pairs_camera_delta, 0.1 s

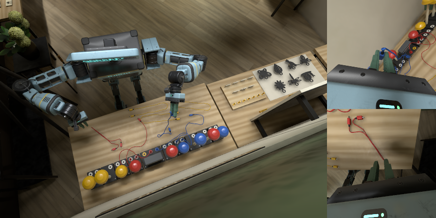R -534 112 1219, 6 49 87, -85 48 -21, 16. L 57 30 1018, -7 99 11, -66 -13 74, 13. Base. Camera 2208, 5 -35 -94

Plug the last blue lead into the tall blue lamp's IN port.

R: position x=+0 y=+0 z=+0 | L: position x=+6 y=+9 z=+56 rotation rx=+1.6 ry=-7.3 rz=-8.4 grip=-13 | base forward=+0 left=+0 turn_left=+0.0
